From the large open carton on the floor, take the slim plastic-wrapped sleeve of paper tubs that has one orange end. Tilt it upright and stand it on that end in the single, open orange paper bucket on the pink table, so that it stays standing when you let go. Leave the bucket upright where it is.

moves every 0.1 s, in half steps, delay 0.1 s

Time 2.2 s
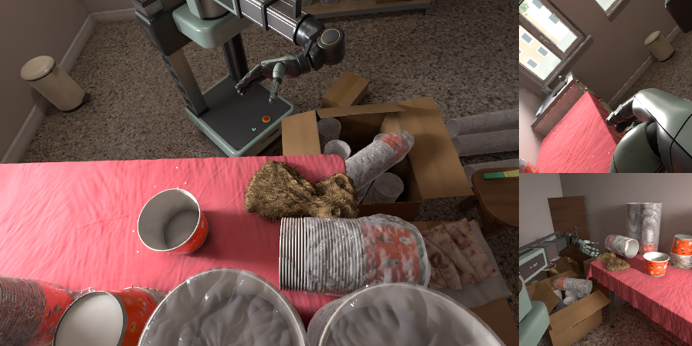C561 R483626378442522422422513562096t515488623i521606624m504606625r487607622e519614420

hold
Rt500499499i500502499
Rt500492497i500509496m500505498r500503499
Rt498485492i500517491m500513492r500510495
Rt499480487i500521485m500518487r500513492
Rt501484487i500514489m500517487r500519485
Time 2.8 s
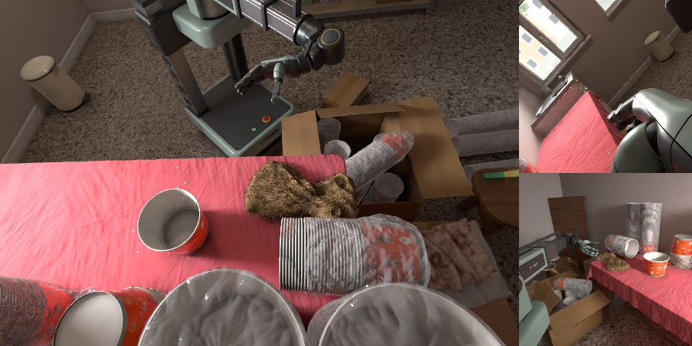C561 R483626378442522422422513562096t515480620i521612622m504612623r487611620e519614420

Rt500491491i500510490m500511491
Rt501496495m500506495r500510492
Rr500504497
hold
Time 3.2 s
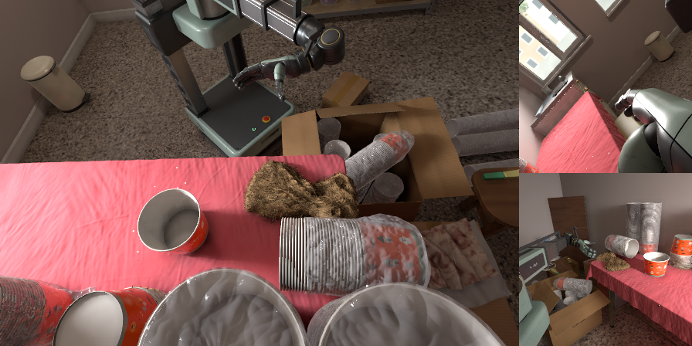C561 R483626378442522422422513562096t515464607i521629608m504629609r487629606e519614420

R503504500501498502500
R510510503504492505500
R519518506505486511500
R529528509508478514500
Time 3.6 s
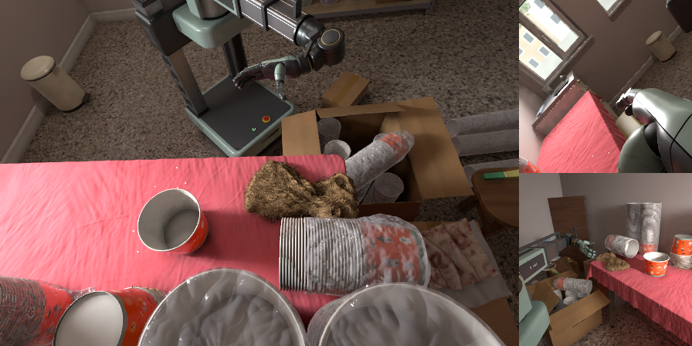C561 R483627378443522421421512560096t515464606i521630607m504630608r487631605e519615421

R536536509508474519500
R543544511511468522500
R545546512513466525500
R547546513513466525500
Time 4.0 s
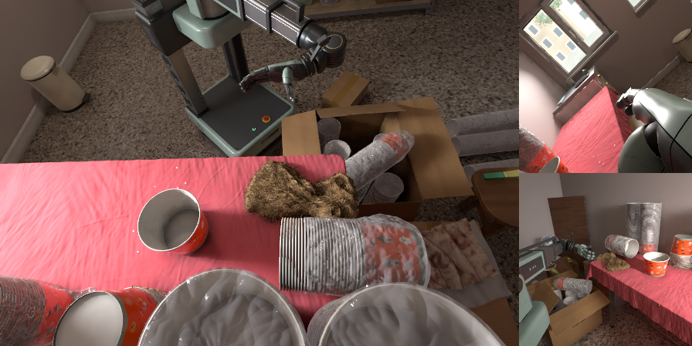C561 R490633380453520414412499548096t515464606i521630607m504630608r487631605e521624429

R547546513513466525500
R547546513513466525500
R547546513513466525500
R548546512514466527500
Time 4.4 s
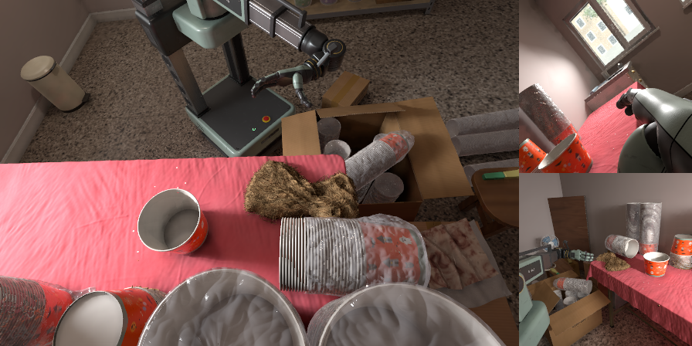C561 R499642382470522407406481527096t515464606i521630607m504630608r487631605e523634439

R548546512514464527500
R547544510514464527500
R547544510513466525500
R547544510513466525500
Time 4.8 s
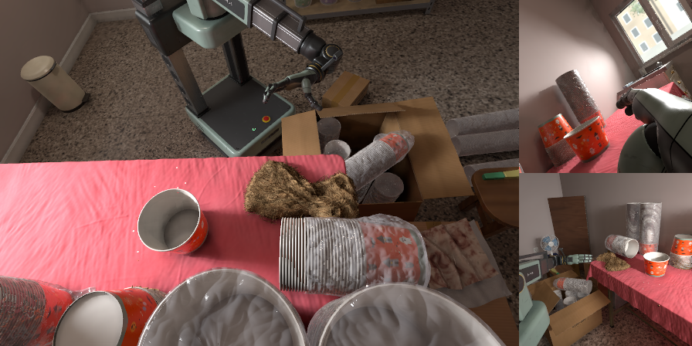C561 R509650384486526404407463503096t515464606i521630607m504630608r487631605e522643448

R548544512513466525500
R548544512514466527500
R548546512514466527500
R550546511514466527500
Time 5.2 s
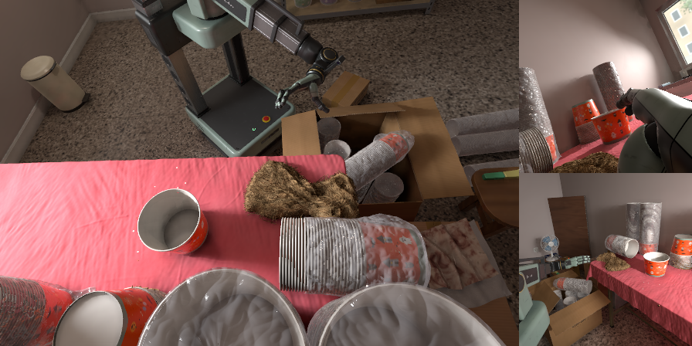C561 R519659386502534406416449480096t515464606i521630607m504630608r487631605e520650455

R548546512513466525500
R548546512513466525500
R548546512512464526500
R551546513513464528500
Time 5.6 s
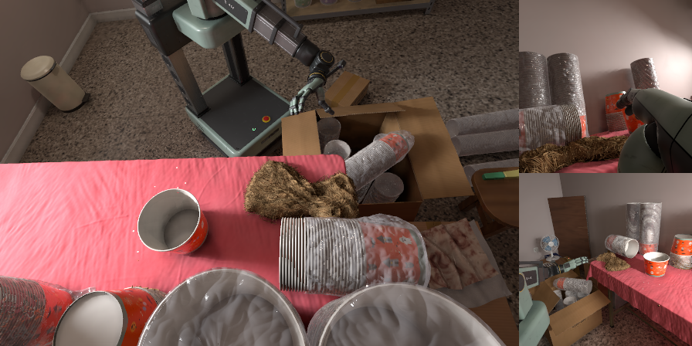C561 R528668389515543411433439459096t515464606i521630607m504630608r487631605e518655459

R551548513513466528500
R551548513514466527500
R550546511513466525500
R551548510513466525500
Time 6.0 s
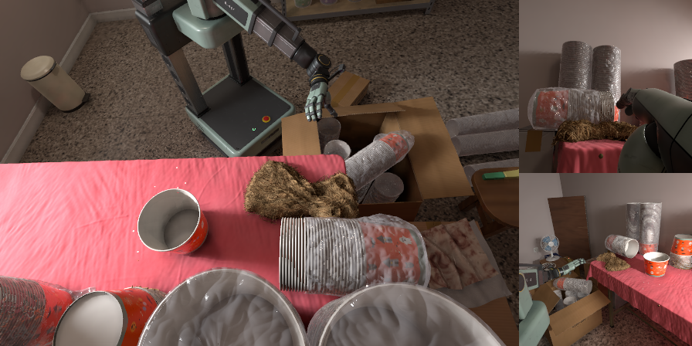C561 R538678391525553419455432441096t515464606i521630607m504630608r487631605e517660461

R551548510512466526500
R551548510512464526500
R551548510510464527500
R551548510510464527500
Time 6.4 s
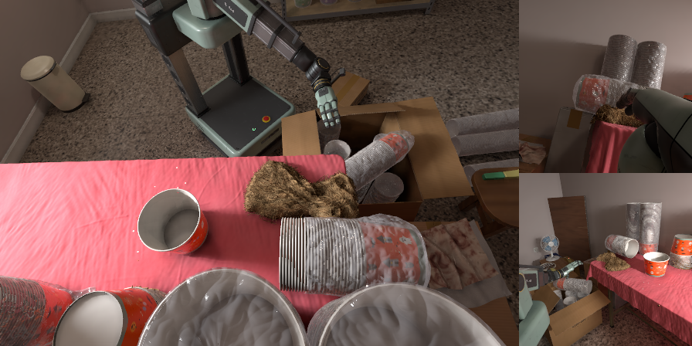C561 R548687393532564430481432429096t515464606i521630607m504630608r487631605e516663461

R550550508510464527500
R550550508509464526500
R550552508509466526500
R550554508507466527500
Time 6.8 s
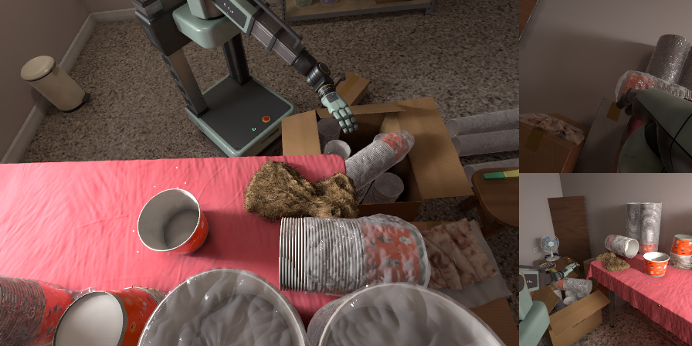C561 R558697396534574442510436424096t515464606i521630607m504630608r487631605e517666458

R546554506506466525500
R543556501508466524500
R535552494507472520500
R526550488506480515500
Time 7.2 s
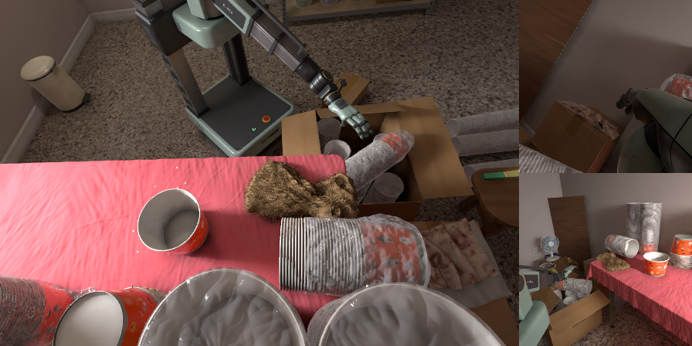C561 R567708397532582452537443427096t515464606i521630607m504630608r487631605e520670453

R516536488504488509500
R508518494
R503504498
hold
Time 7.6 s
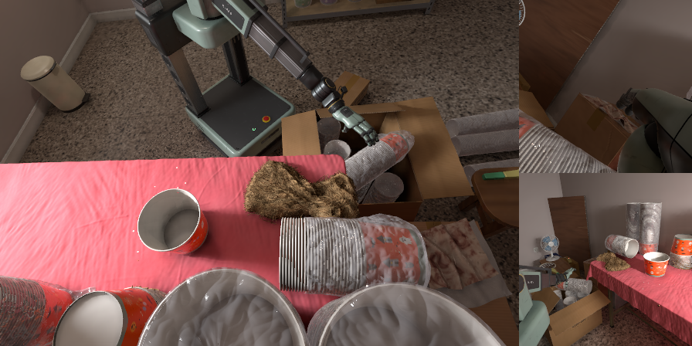C561 R571715396530585458548448429096t515464606i521630607m504630608r487631605e522674448

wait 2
R502502499
R508514494501500502500
R518530487
R528548480504500502500
R533564474504502502500
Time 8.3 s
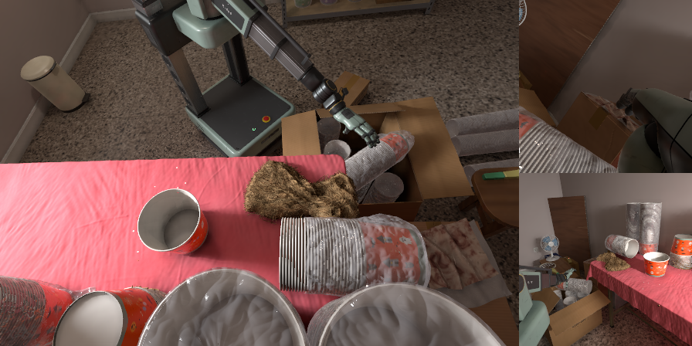C561 R572718395530586458548449429096t515464606i521630607m504630608r487631605e524676447

R534576468504502505500
R531580465504502505500
R527572468504502505500
R520562473
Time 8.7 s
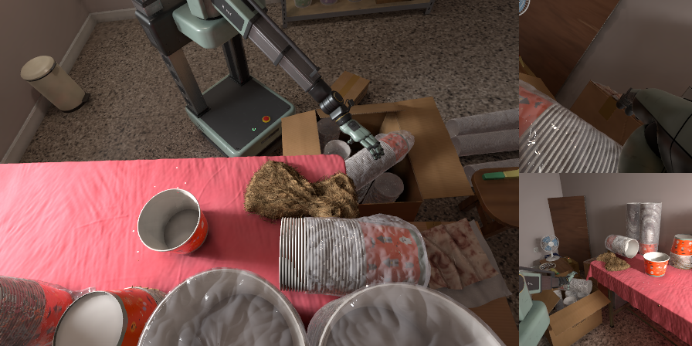C561 R578731389527587460548451427096t515464606i521630607m504630608r487631605e531686441

R515546479502502503500
R508532484
R506516491
hold
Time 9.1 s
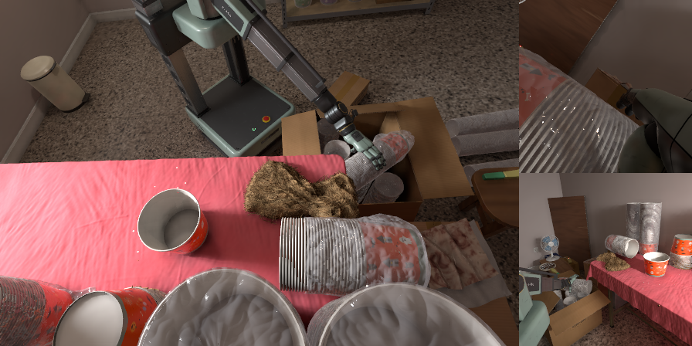C561 R581741385525589461548453426096t515464606i521630607m504630608r487631605e536695437

hold
Rt500502502i500496503m500498502r500498502
Rt500505505i500493505m500495504r500494505
Ri500493505m500495504
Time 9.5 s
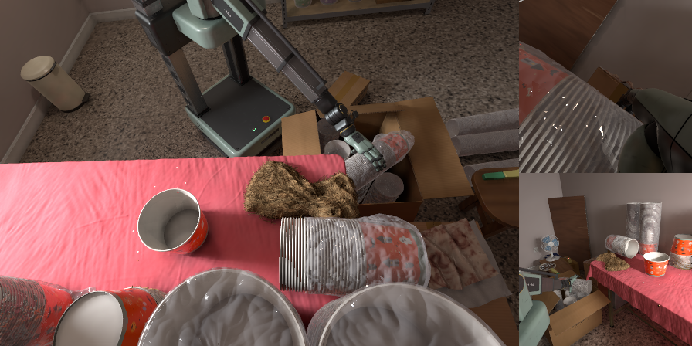C561 R581741385525589461548454426096t515465607i521628609m504629609r487630606e536695436

Ri500495504m500495504r500494504
Rt500502503i500496504m500496504r500495504
Rt500503502i500496503m500496504r500495504
Rt500503502i500494504m500495504r500496503
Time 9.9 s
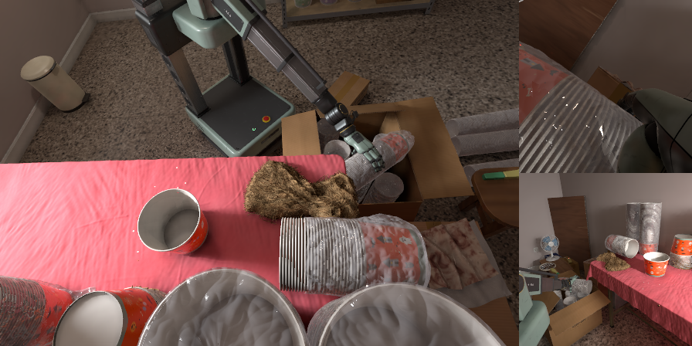C561 R581741385525589461548454426096t515469612i521621615m504623615r487622612e536695436

Rt500503502i500494504m500495504r500495504
Rt500503502i500499501m500494504r500495503
Rt500503502i500500499m500494504r500495503
Rt500504502m500499500r500495503
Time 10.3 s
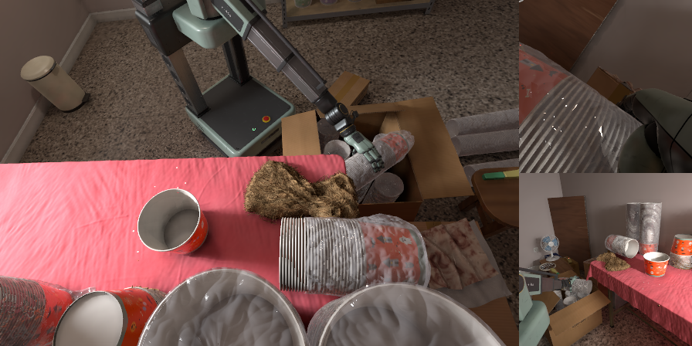C561 R581741385525588461548453426096t515474615i521618617m504617619r488617616e536695436

Rt500504502r500501500
Rt500504502i500502499r500501499
Rt500504503
hold
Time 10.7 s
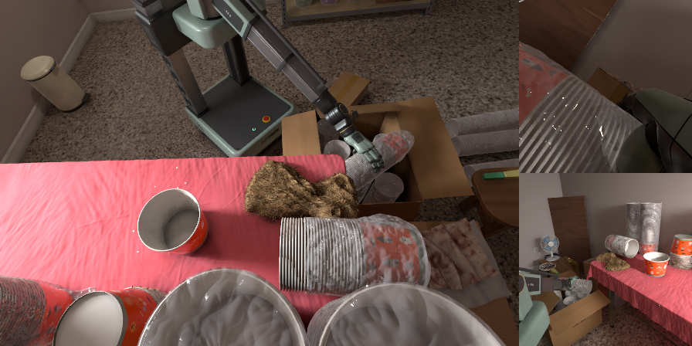C561 R581741385525589461548453426096t515478618i521619616m504618619r487617616e536695436

Rt500503502
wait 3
Rt500509502i500494503m500495501r500498501
Rt501524505i500486505m500491502r500496501
Rt501536505i499480507m500486503r500494502
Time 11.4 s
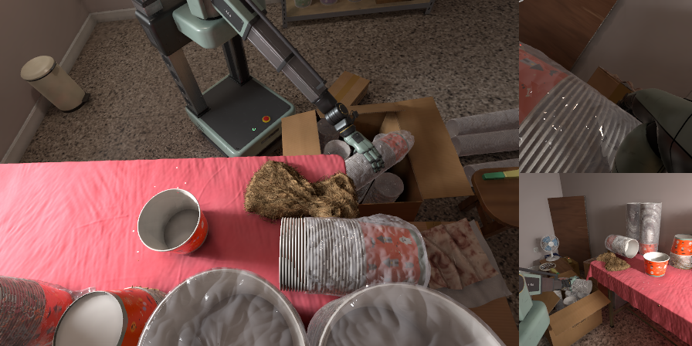C561 R581741385525589461548454426096t515483620i521618616m504618619r487617615e536695436

hold
R504490502
R510478507499500498500
R517458513495500496500i500483505
R521444515492502496500t499535504
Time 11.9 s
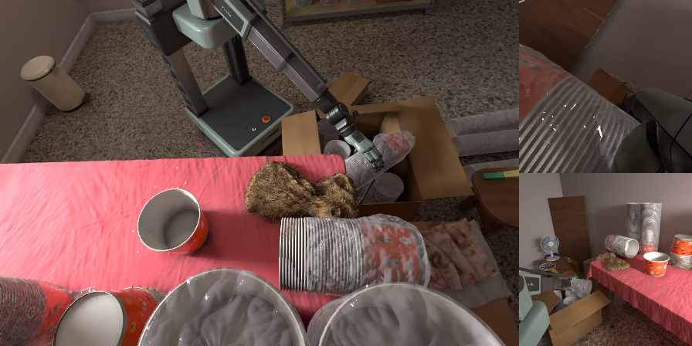C561 R582740385525589461549453426096t516484620i520615618m503616619r487615616e537694437

R522432516491502494500
R519430516491500494500
R518434514
R513448511495498496500
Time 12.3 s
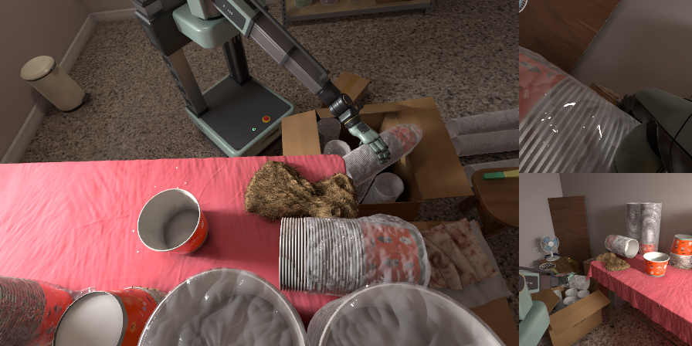C561 R586729388528586456546448428096t516484620i521615618m503615620r487615616e539687441

R506468505
Rt499535504i500485504r501496502
hold
R500496500
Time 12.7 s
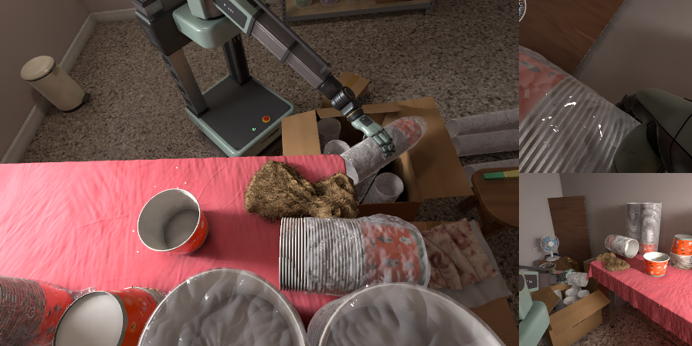C561 R588723389529584455546446430096t516484620i521615618m504615620r487615616e540682443

hold
R500494500
R500478500499498498500
R503458500495496496500
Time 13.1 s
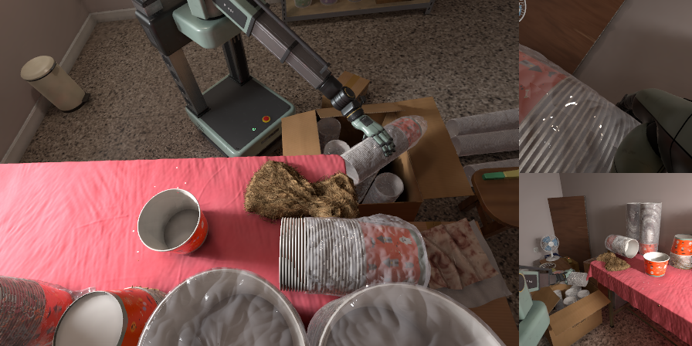C561 R588723389529584455546446430096t515484620i521615617m504615620r488615616e540682443

R506434498492492496500t498536504m501489502r500495502
R509416496489488498500
R513398491483482500500
R515384487480480502500
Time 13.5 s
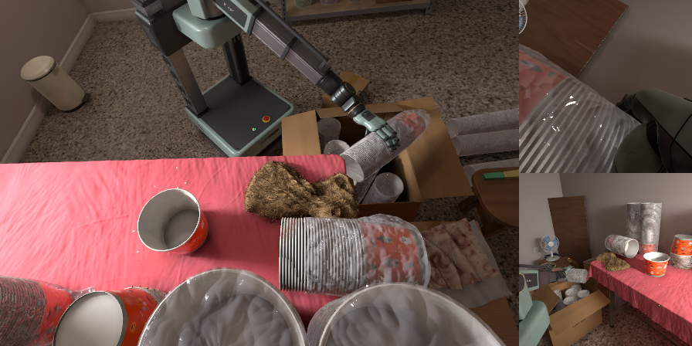C561 R589713389533582453549442434096t515484620i521615617m504615620r488615616e539675442

R512378479475480506500
R503374473473482507500
R488376467471484508500
R477378462471488508500
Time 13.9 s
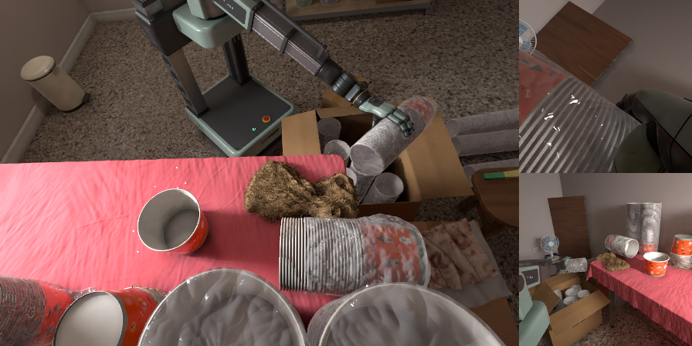C561 R592691385536576445558436450096t515485621i521615617m504616619r488615616e536661439

R465384459471492508500
R453390455473496507500
R443394455475500506500
R436400455476502508500
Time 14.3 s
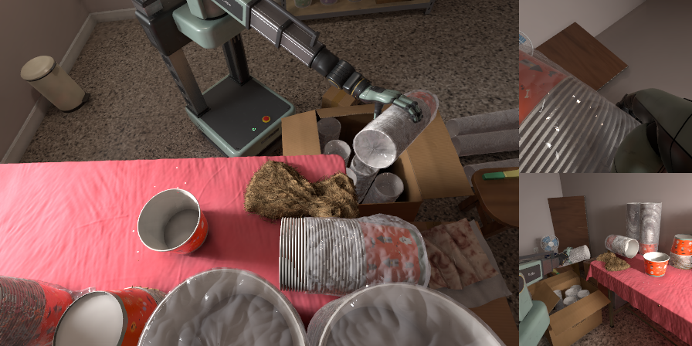C561 R586670377535567435565432466096t515485621i521615617m504616619r488616616e530646434

R430404454476504505500
R423408455476506505500
R418412455478508504500
R415414458479508505500t499536504i499486505m500487503r500494502
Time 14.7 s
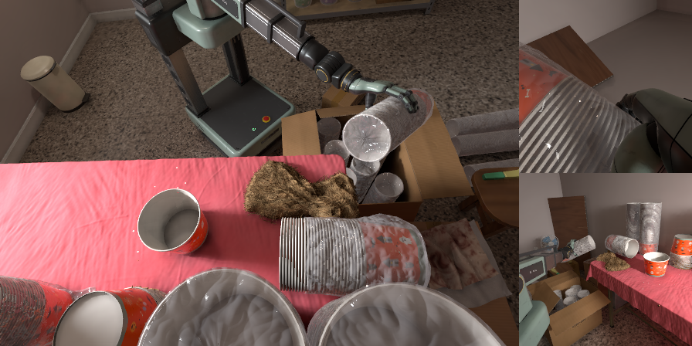C561 R573652369531558425568431474096t515485621i521615617m504616619r488615616e519635429

R411418458479510505500
R408420458479510505500
R405422457479510505500
R404424459479510505500
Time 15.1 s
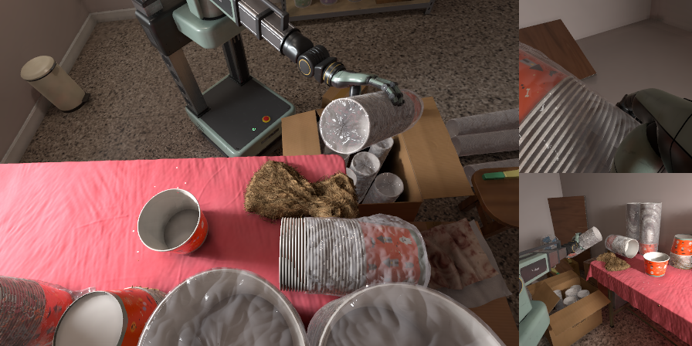C561 R557636361525549416569430480096t516484621i521615618m504615620r488615616e508625427

R402426460479510508500
R400430461479512508500
R399432459480512510500
R398432460480512510500
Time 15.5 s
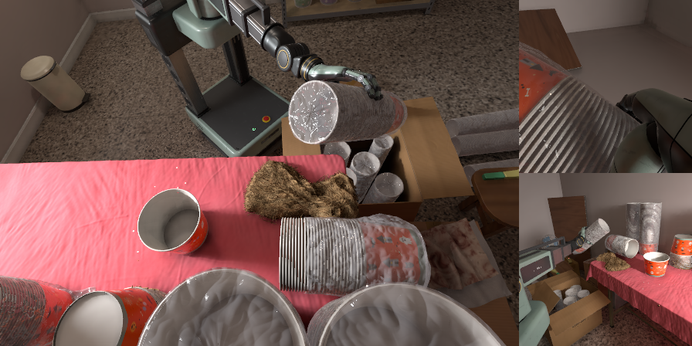C561 R539623353517539409571432485096t516484621i521615618m504615620r488615617e495618423

R396434459479512512500
R398436458481512514500
R397438456480514517500
R396440454480514517500
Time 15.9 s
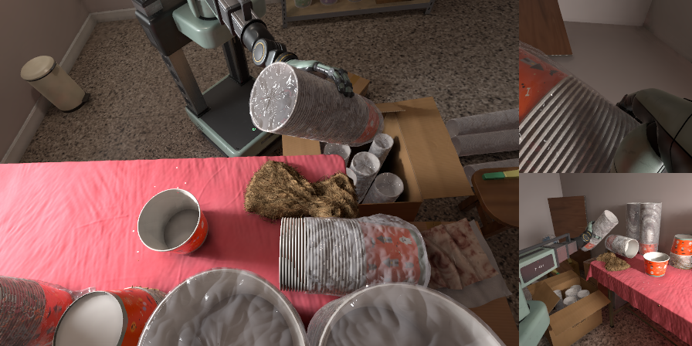C561 R520611346508528404575436488096t516484621i521615618m504615620r488615617e482611420

R394444453480514517500t496536504i500486504r501495502
R393446451481512518500
R393448451484512522500
R393450451485512523500
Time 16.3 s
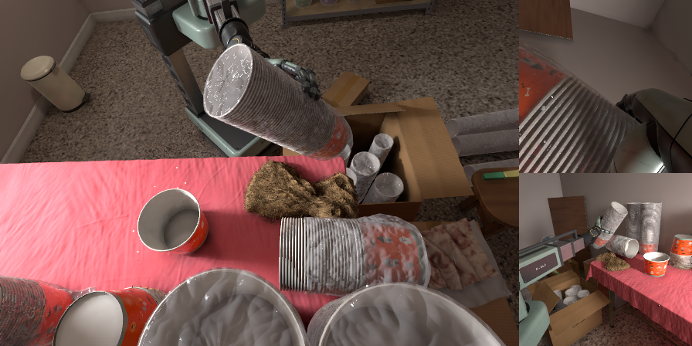C561 R500600337498517401581443489096t516484621i521615617m504615620r488615617e469605414

R394454448486512522500
R391456448486512522500
R391460448489512525500
R389464449490512527500
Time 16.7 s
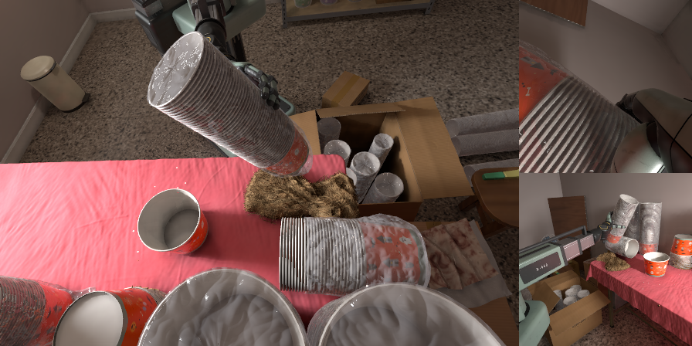C561 R479592328489507401588455487096t516484621i522615617m505615620r488615617e455599407

R388470448493510527500
R388474448494510526500
R385480447497510527500
R387484449500508527500
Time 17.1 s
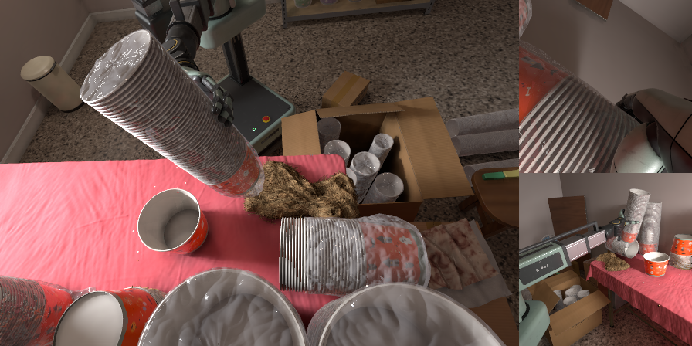C561 R458586319483500402594470484096t516484621i522615617m505615620r488615617e440594398

R389490449503508528500
R395496450504506526500
R408500458505506524500
R423502465505504521500
